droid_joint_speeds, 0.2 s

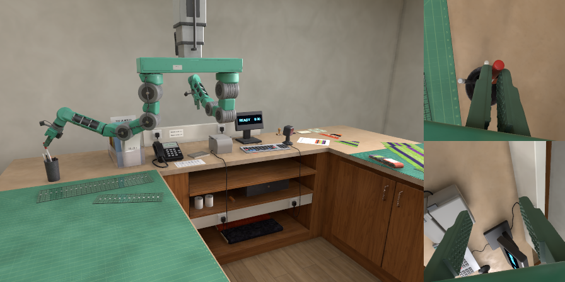R joints -6 6 78 41 119 129 46, 600 -232 369, 37 -21 -91, 93 0 38, 62. L joints 65 4 48 57 150 89 -19, 272 850 221, 18 56 -81, 95 -31 0, 9. Torso joints 488. Base. Camera -1623 484 688, 90 -34 -26, -36 -93 0

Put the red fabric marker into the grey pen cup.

[0.00, 0.00, 0.00, 0.00, 0.00, 0.00, 0.00, 0.41, -0.01, -0.14, -0.12, 0.06, 0.09, -0.25, 0.12, 1.00, 0.000, 0.000, 0.000, 0.00]
